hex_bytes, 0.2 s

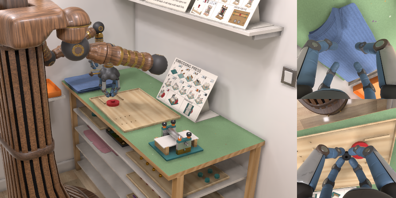R -232 922 2178, 0 100 1, 43 -1 90, 23, tips 0 -19 177, 19 1 178, 0 23 176, -21 1 178. L -340 894 2620, 0 100 0, 63 0 -78, 70, tips 0 45 179, 45 0 179, 0 -45 179, -45 0 179. Base. Camera 1030, 0 40 92, 100 -1 0

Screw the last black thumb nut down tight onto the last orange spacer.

5CC6BA7BD8137FD587E5A800800800800800800800800800800800800800800800800800800A42800800800800800800800800800800800800800800800
